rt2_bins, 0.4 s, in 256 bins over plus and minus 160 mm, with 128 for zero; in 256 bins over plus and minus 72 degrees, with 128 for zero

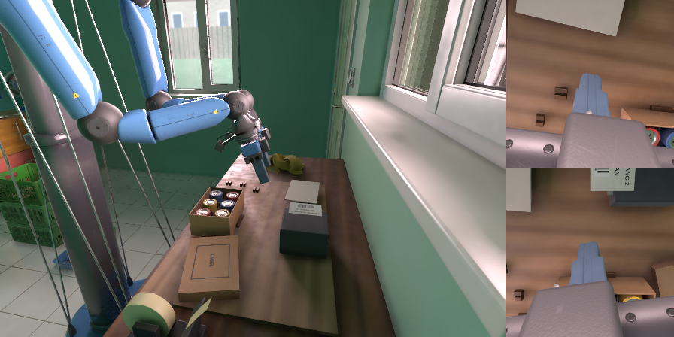R 530 16 958, 34 5 -94, 17 -98 1, 0. L 511 172 944, 36 -2 -93, -4 -100 0, 0. Base. Camera 643 -684 1282, -19 90 -38, 98 20 -1

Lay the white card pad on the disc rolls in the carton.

0 174 181 124 129 127 110 255 177 184 131 128 127 125 255 128 128 128
